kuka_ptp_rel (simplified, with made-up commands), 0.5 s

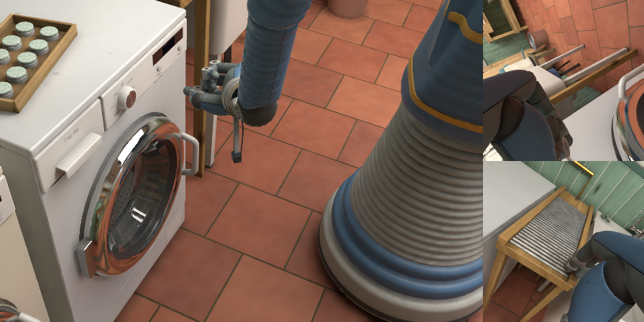R joints 129 3 41 103 77 42 -75, 695 6 896, 0 0 -100, 100 0 0, 154, tips 26 -17 196, 37 167 199, 7 168 200, -22 168 194. L joints 112 46 2 110 -84 49 -100, 647 368 727, 95 -10 -29, 19 94 28, 0, tips 37 -70 129, 32 -77 199, 10 -70 120, -18 -65 107. Torso joints 195. Camera 121 1367 1583, 25 -67 -70, -91 -41 7

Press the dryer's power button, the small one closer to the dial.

R: PTP_REL {A1 -0.03, A2 -0.03, A3 -0.02, A4 0.00, A5 -0.06, A6 0.01, A7 0.08}
L: PTP_REL {A1 2.17, A2 -2.72, A3 1.03, A4 -3.83, A5 -1.22, A6 -1.99, A7 6.93}
